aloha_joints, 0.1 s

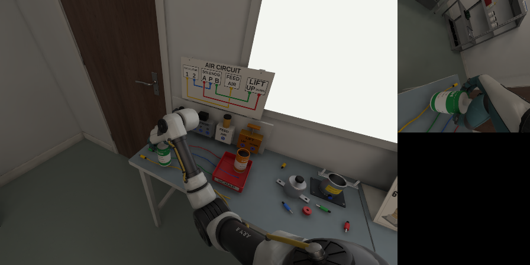R joints 38 5 98 25 -93 -58, 610 -215 132, 36 -22 -91, 51 86 0, 49, tips 16 13 124, 24 78 125, 7 77 125, -10 40 61, -21 39 54. Torso joints 312. Base. Head -33 35. Camera 97 -51 624, 65 -44 -62, -54 -84 3
[0.670, 0.089, 1.715, 0.438, -1.628, -1.020, 0.51, 0.016, 0.013, 0.124, 0.024, 0.078, 0.125, 0.007, 0.077, 0.125, -0.010, 0.040, 0.061, -0.021, 0.039, 0.054, 0.312, 0.000, 0.000, 0.000, -0.574, 0.613]

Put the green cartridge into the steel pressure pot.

[0.721, 0.165, 1.761, 0.461, -1.696, -0.911, 0.36, 0.017, 0.036, 0.120, 0.023, 0.065, 0.123, 0.006, 0.065, 0.122, -0.010, 0.040, 0.059, -0.021, 0.039, 0.053, 0.312, 0.000, 0.000, -0.001, -0.573, 0.612]
